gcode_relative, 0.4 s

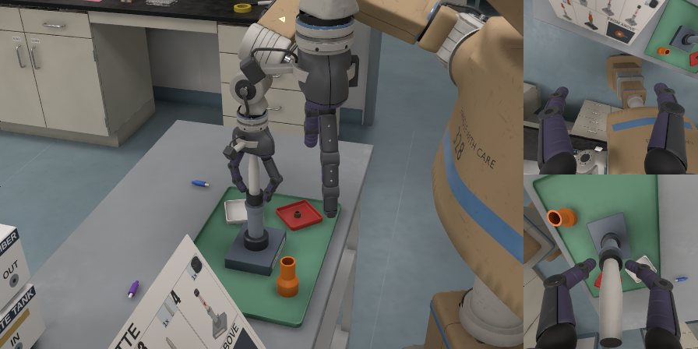R 427 -252 169, 0 0 -100, 77 -64 0, 43, tips 0 -30 146, 0 30 147. L 369 177 481, 0 0 -100, 0 -100 0, 126, tips 0 75 146, 0 -74 147. Base. Camera 471 767 848, -5 -85 -53, -100 7 -2

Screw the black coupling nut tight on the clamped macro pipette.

T1 G91 G1 X-0.3 Y0.1 Z-0.5 A0.0 B0.0 C0.0 S31.0
T1 M100 (thumb) 0.0 7.1 0.0
T1 M100 (index) 0.0 -7.0 0.0
